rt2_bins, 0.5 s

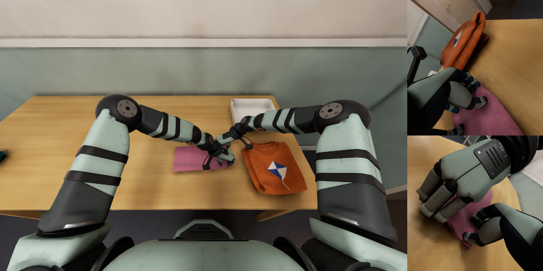R 505 -94 17, 1 1 -100, -4 100 1, 25, tips 13 20 105, 18 58 105, 3 58 105, -11 59 102. L 421 -103 17, 0 0 -100, -3 100 0, 25, tips 12 -21 105, 17 -58 105, 3 -58 105, -10 -59 102. Base. Head 0 52. Camera 127 -1 619, 61 0 -79, 0 -100 0

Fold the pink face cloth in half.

0 128 128 128 128 128 128 225 128 133 128 128 120 128 128 122 128 128 122 128 128 128 128 128 128 128 237 128 122 128 128 135 127 128 135 127 128 134 128 128 128 128 128 128
